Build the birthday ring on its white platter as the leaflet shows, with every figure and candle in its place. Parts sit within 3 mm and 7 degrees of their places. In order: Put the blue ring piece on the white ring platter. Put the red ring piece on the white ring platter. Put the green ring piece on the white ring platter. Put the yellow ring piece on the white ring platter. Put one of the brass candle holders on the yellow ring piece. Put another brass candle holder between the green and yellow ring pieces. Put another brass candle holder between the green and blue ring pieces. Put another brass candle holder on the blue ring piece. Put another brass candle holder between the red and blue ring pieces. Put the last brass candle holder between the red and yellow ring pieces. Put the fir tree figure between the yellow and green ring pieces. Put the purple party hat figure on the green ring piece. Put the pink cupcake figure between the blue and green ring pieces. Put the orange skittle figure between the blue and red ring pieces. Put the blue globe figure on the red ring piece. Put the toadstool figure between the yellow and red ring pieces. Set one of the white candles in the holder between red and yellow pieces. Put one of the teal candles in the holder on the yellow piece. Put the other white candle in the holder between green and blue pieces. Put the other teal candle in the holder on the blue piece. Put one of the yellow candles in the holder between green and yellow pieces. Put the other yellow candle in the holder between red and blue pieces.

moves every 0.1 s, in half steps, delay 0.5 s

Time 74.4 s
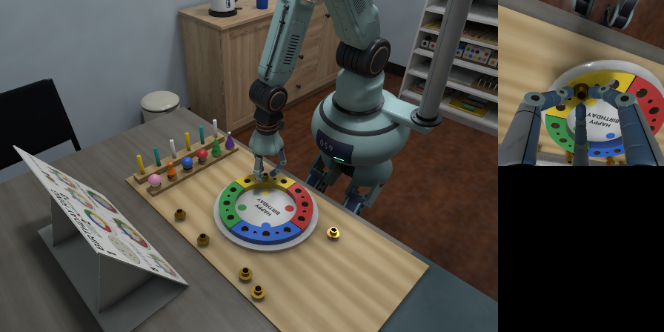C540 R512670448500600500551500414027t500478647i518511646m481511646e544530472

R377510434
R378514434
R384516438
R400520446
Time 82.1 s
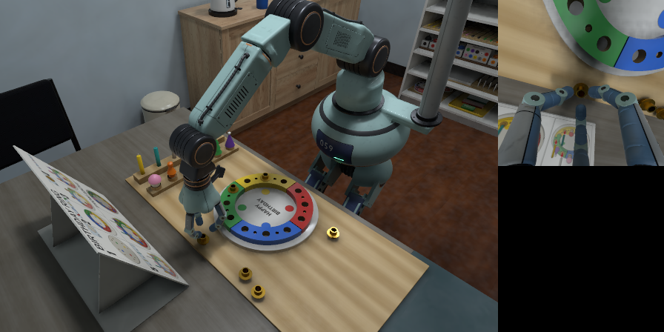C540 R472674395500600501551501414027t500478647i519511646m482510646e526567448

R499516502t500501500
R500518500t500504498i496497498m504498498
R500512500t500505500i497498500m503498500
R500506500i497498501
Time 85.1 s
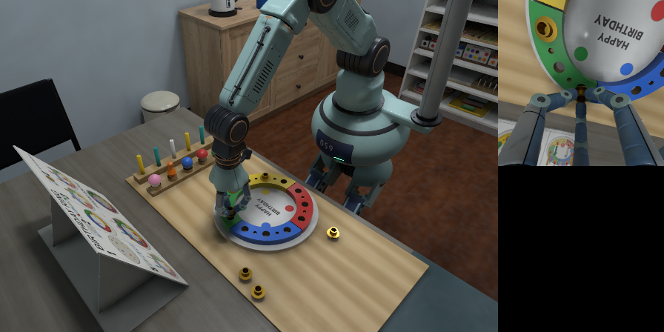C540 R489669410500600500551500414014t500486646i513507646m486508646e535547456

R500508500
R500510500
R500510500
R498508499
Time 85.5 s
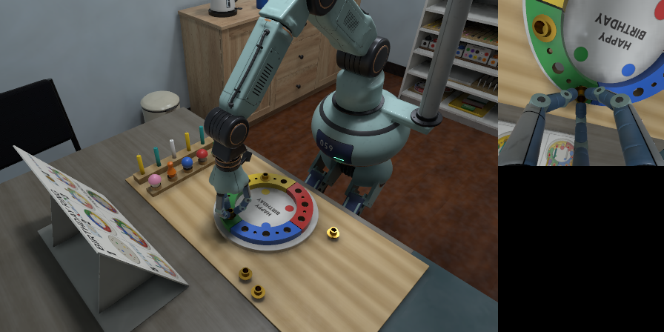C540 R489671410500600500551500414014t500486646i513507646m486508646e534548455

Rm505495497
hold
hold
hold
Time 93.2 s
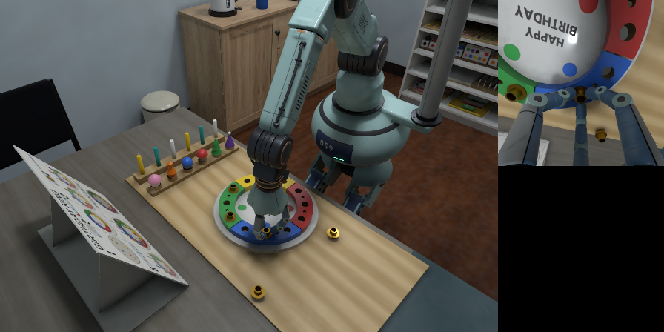C540 R512674395500600500551500414022t500481646i516509646m483510646e544548447

R495470471
R492470447
R487484420
R485500400
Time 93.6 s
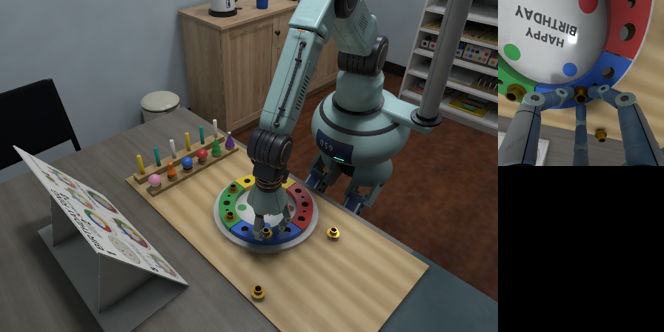C540 R512673395500600500551500414027t500479646i519511646m482510646e544547448

R484512396
R485518398
R488524416
R489526437
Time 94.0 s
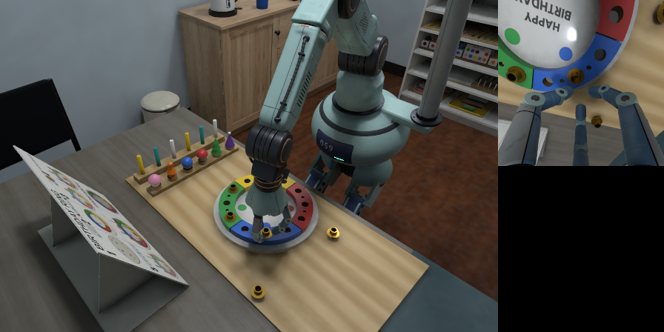C540 R511667384500600500551500414028t500478647i519511646m481511647e545551444

R494526462
R497522482
R499512496
hold
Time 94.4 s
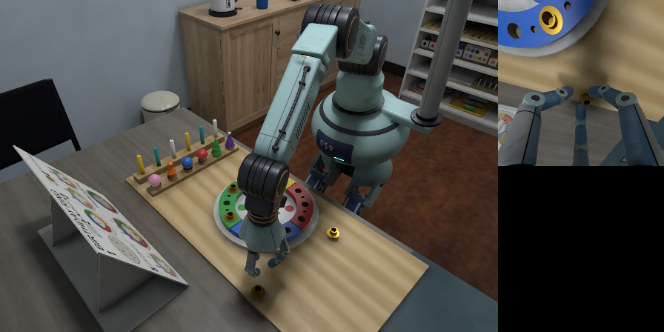C540 R508671363500600501551501414028t500478647i519511646m481511647e543570432

hold
hold
R498508499
R499516497t500501499m501500499
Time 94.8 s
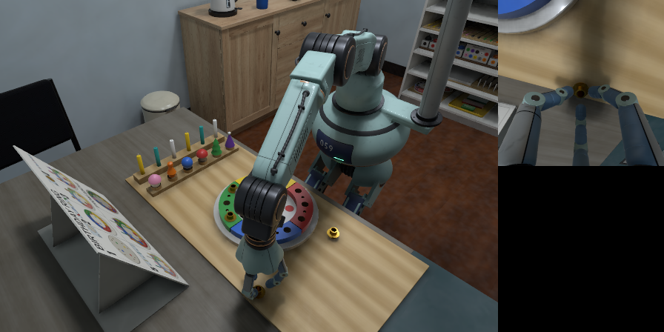C540 R507675358500600500551500414028t500478647i519511646m481511647e543578429

R499518497t500505498i496498499m505497498
R500514500t500505500i497498501m504498500
Ri497498501
R500502500t500503501i497498501m503499501
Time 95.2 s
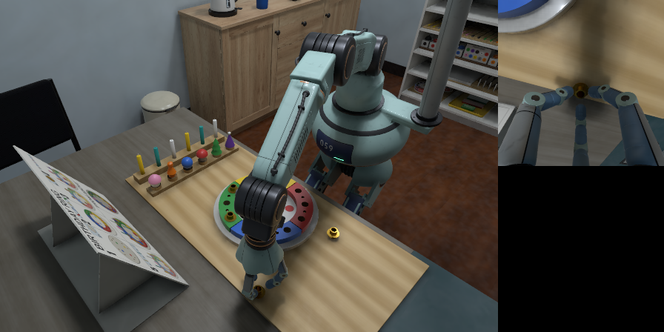C540 R507676358500600500551500414028t500478647i519511646m481511647e543578429

Rt500501500i498499500m501500500
Rt500505498i494497497m506497497
Rt500508497i490494495m510494495
R500498500t500509496i489494494m511493494
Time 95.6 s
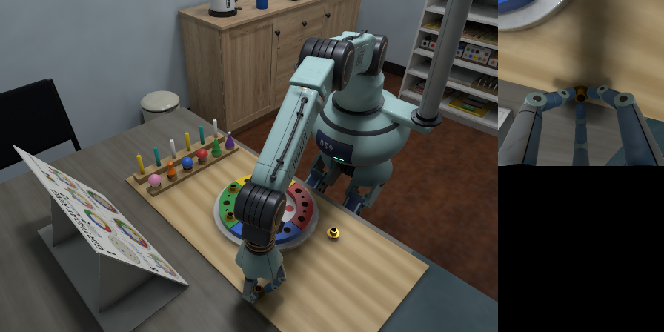C540 R507679358500600500551500414020t500483646i516509647m485509646e542580429

R501486504m510494495
R506472513
R519464532
R532462555
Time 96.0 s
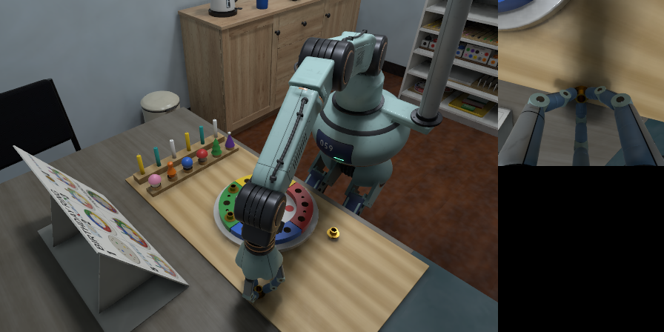C540 R507679358500600500551500414015t500485646i514508646m487508646e542580429

R547464581
R557472595
R561478602
R562482605
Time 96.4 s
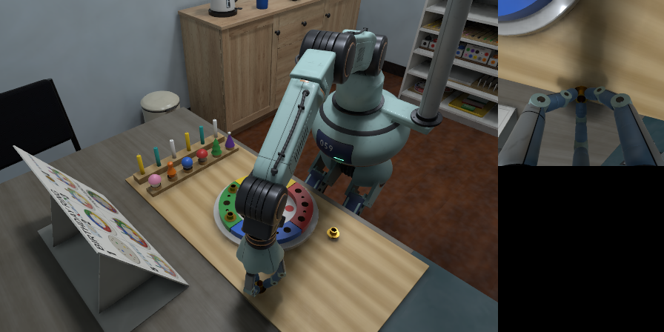C540 R508675360500600500551500414014t500486646i513507646m487507646e543576430

R561486607
R558490604
R551500587
R541508568
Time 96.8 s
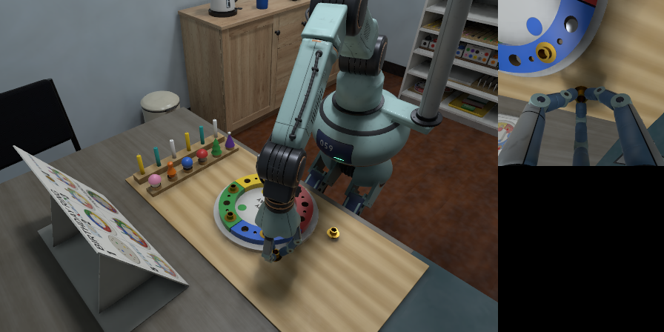C540 R520668380499600499551499414014t500486646i513507646m487507646e549550442

R524516542
R512518521
R504512508
hold
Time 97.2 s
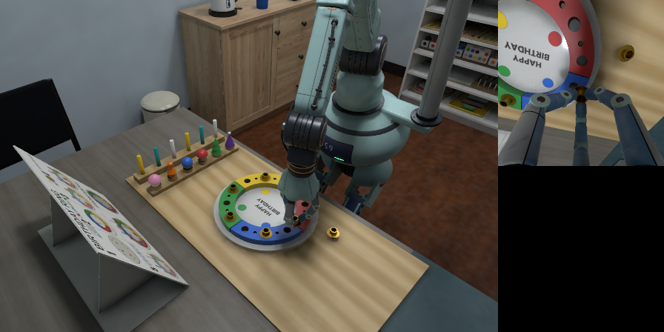C540 R532666402499600499551499414014t500486646i513507646m487507646e555536454

R500500500
hold
hold
R500504500
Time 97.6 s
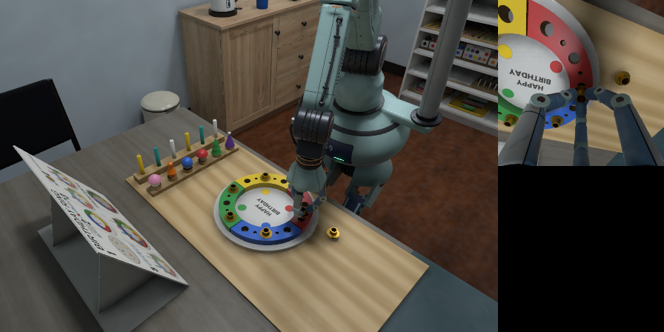C540 R536669408500600500551500414014t500486646i513507646m487507646e555534455

R500508500
R500510500
R500510500
R500508500
R500508500
R500508500
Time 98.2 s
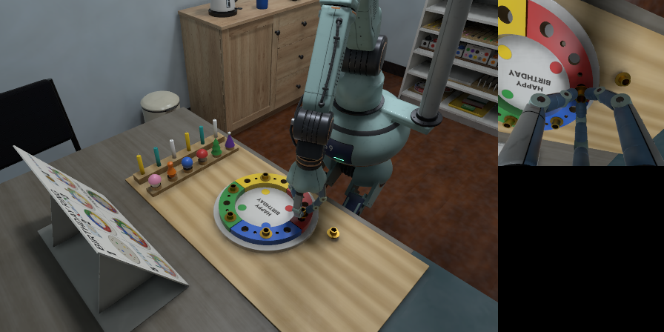C540 R536669408500600500551500414014t500486646i513507646m487507646e555535454

R500508500
R500510500
R500510500
hold
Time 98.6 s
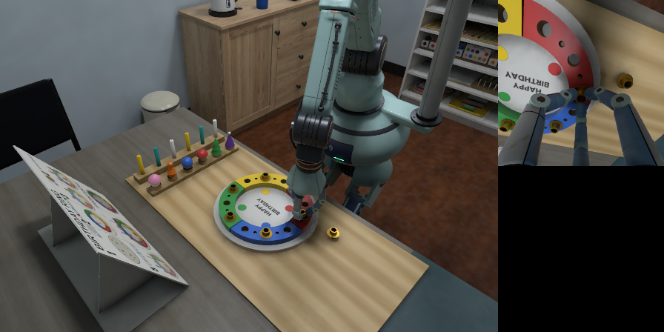C540 R536671408500600500551500414014t500486646i513507646m487507646e554536453

hold
hold
Rt500504498i495497498m505497498
Rt500501500i499500500m501500500
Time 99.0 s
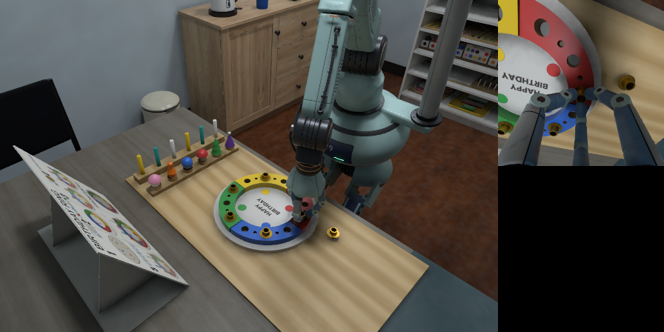C540 R536673408500600500551500414014t500486646i513507646m487507646e554537452

Rt500498500i502501500m498501500
Rt500496500i504502500m496502500
Rt500495500
Rt500496500
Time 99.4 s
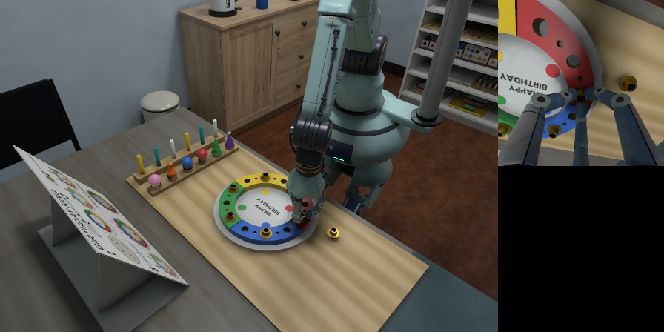C540 R536674408500600500551500414014t500486646i513507646m487507646e554537452

Rt500497500i502501500m498501500
Rm498501500
R502492501i501501500
R504476499t500499500i501501500
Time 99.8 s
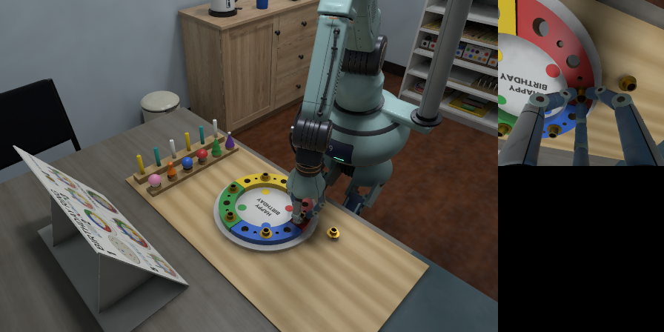C540 R536674408500600500551500414020t500483646i516509646m485509646e554537452

R527472490
R561482474
R579498465
R581514466
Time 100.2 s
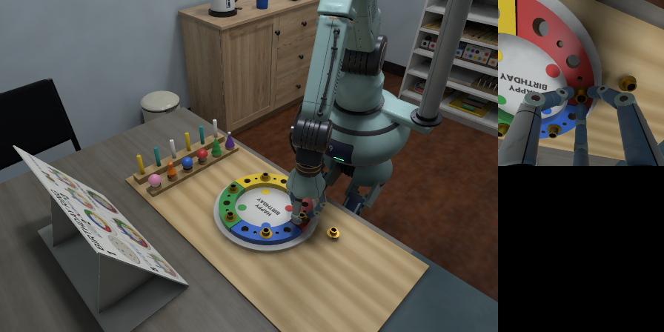C540 R536674408500600500551500414026t500479646i518510646m482510646e554537452

R563526475
R532530485
R513524494
hold
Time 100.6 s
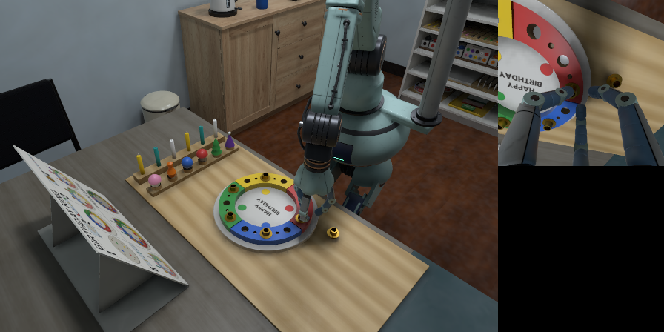C540 R545669405500600500551500414027t500478646i519511646m482511646e560535452

hold
hold
R500508500
R500516500
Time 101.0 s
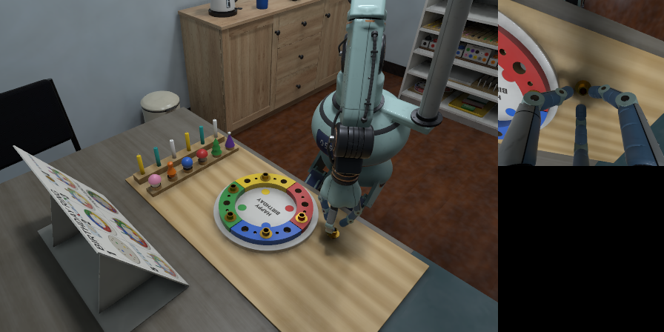C540 R556674400500600500551500414028t500478646i519511646m482511646e563538446

R500518500t500503499i495497498m504497498
R500512500t500504500i496498500m503498500
R500506500m503498501
Rt500503501i498499501m502499501
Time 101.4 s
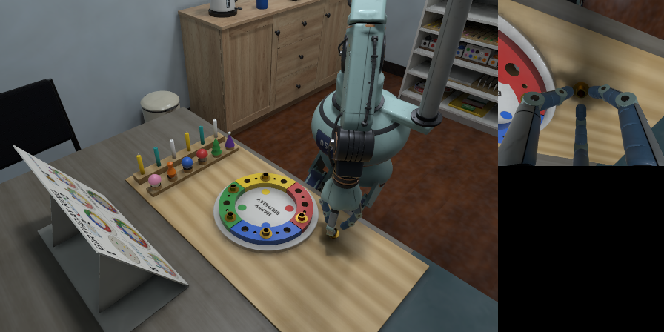C540 R556675400500600500551500414028t500478646i519511646m482511646e563539446

Rt500504500i497498500m503498500
Rt500501499i498499499m502499499
Rt500504498i494496497m507496497
Rt500507497i490494495m510494495
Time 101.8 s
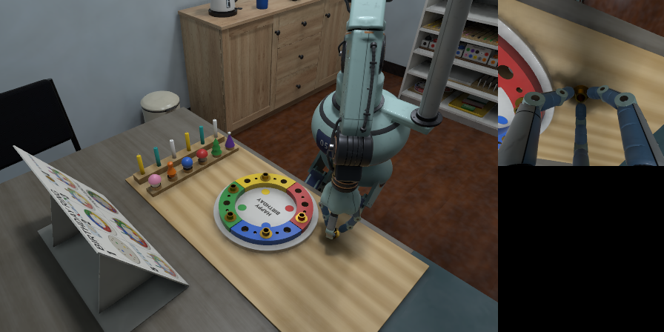C540 R556678400500600500551500414021t500481646i516509646m484509646e562540444

Rt500508497i490494495m511494495
R500498500m510495495
R499488502
R495474509
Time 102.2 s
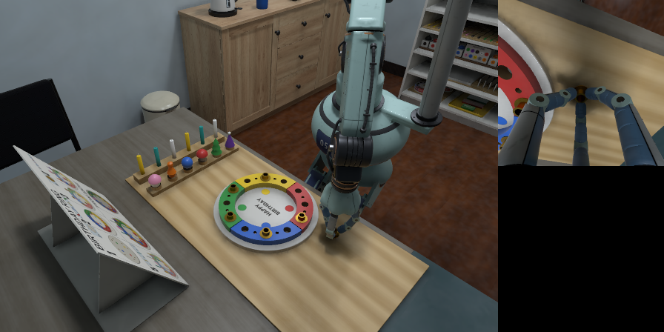C540 R556678400500600500551500414017t500483646i514508646m486508646e562541444

R485464527
R473458548
R461462572
R451468589
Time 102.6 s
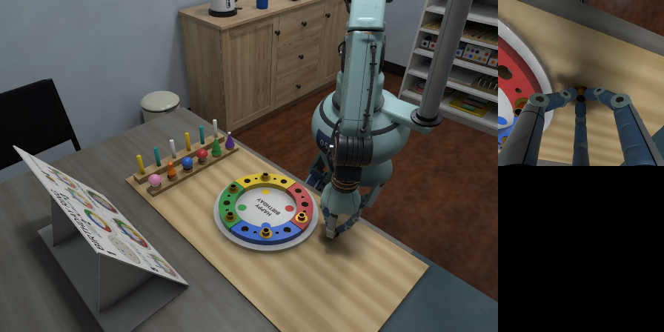C540 R556678400500600500551500414014t500485646i513507646m487507646e562540444

R450476595
R450484593
R456496580
R464506564
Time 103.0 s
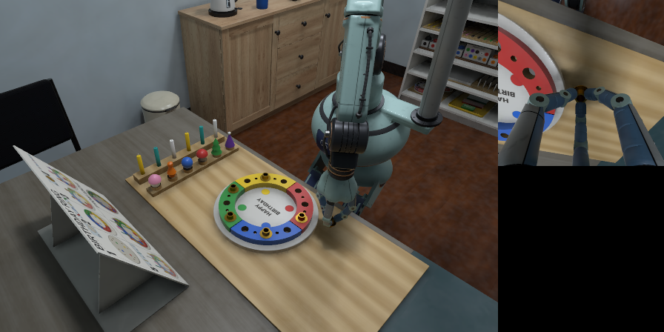C540 R552670408500600499551500414014t500485646i513507646m487507646e561532455

R479514537
R490518518
R496514507
R499504502
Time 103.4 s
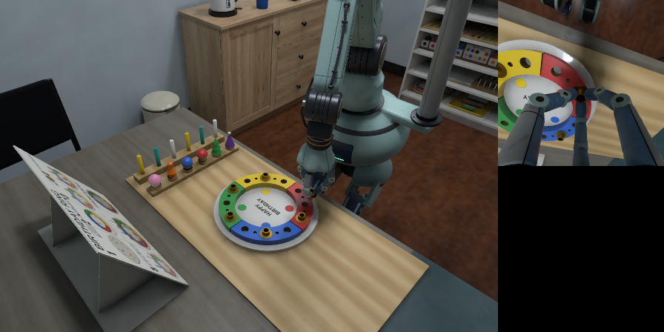C540 R541665428500600499551499414014t500485646i513507646m487507646e558526467

hold
hold
hold
R498506499
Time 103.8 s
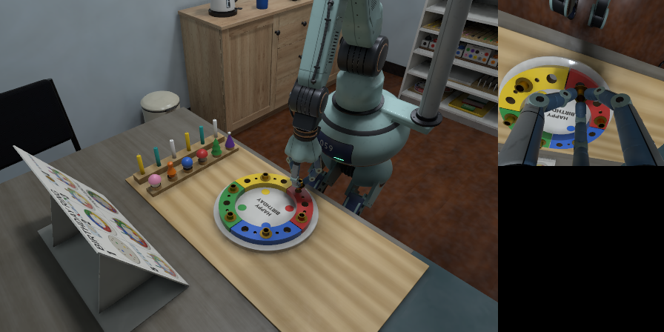C540 R537668435500600500551500414014t500485646i513507646m487507646e555527467

R499510497
R501512498
R500510500
R499510502
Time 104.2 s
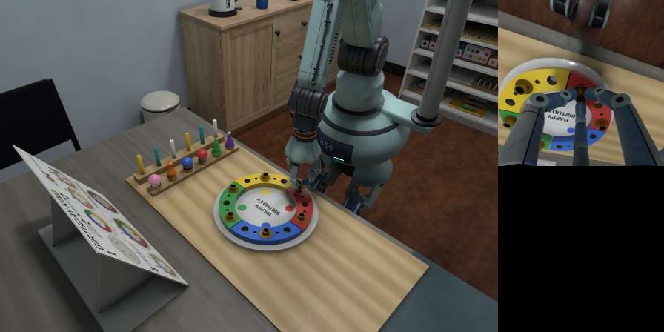C540 R537668435500600500551500414014t500485646i513507646m487507646e556527467

R500512500
R500512500
R500510500
hold
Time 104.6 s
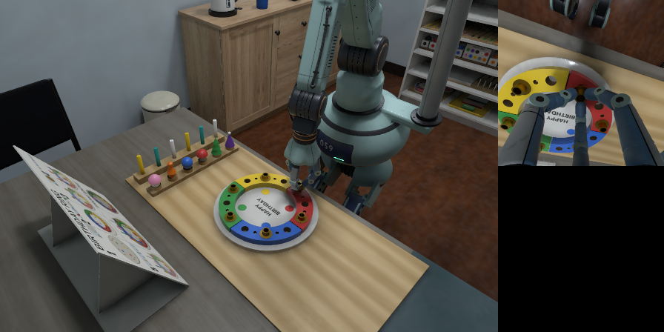C540 R537671435500600500551500414014t500485646i513507646m487507646e554528465

hold
R500500500
Ri492494496m509494495
Rt500505497i494496497m507495496
